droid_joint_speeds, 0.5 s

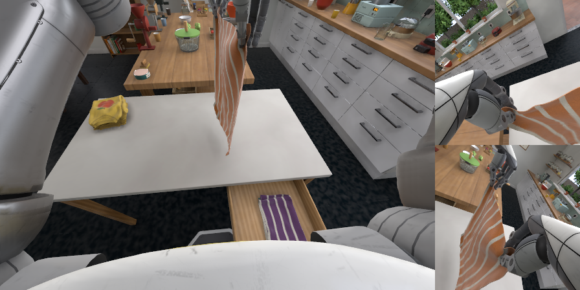R joints 109 55 -59 128 94 -115 116, 516 -100 1291, 0 -1 -100, 91 -40 1, 0, tips 19 50 132, 25 60 136, 6 57 134, -11 53 132. L joints 115 18 -76 27 125 -78 -32, 773 -63 1290, 0 -1 -100, -37 93 -1, 0, tips 18 -47 132, 26 -58 135, 6 -56 135, -11 -52 132. Torso joints 724. Base. Camera 131 -8 1414, 60 -5 -80, -9 -100 0

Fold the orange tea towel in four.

[0.22, 0.19, -0.43, 0.15, 0.03, 0.10, 0.18, 1.00, 0.000, 0.000, 0.000, 0.000, 0.000, 0.000, 0.000, 0.000, 0.000, 0.000, 0.000, 0.000, -0.03, 0.13, -0.19, 0.54, 0.06, 0.50, 0.46, 1.00, 0.000, 0.000, 0.000, 0.000, 0.000, 0.000, 0.000, 0.000, 0.000, 0.000, 0.000, 0.000, 0.000, 0.000, 0.000, 0.000]
